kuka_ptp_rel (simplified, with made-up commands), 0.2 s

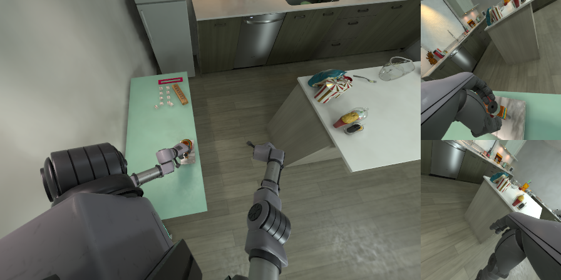R joints 48 -23 17 140 35 -141, 616 89 207, 0 0 -100, 100 0 0, 96, tips 15 -12 123, 26 105 124, 5 106 125, -16 106 122, -40 102 103. L joints -36 16 93 -8 -24 34, 231 386 109, -1 -1 -100, -97 -25 1, 36, tips 15 -22 124, 23 -73 125, 5 -72 125, -11 -40 66, -27 -38 59. Torso joints 790. Base. Camera 195 48 1030, 24 33 -92, 81 -59 0

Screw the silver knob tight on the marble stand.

L: PTP_REL {A1 1.62, A2 -3.97, A3 -1.73, A4 -16.47, A5 -7.97, A6 24.88}
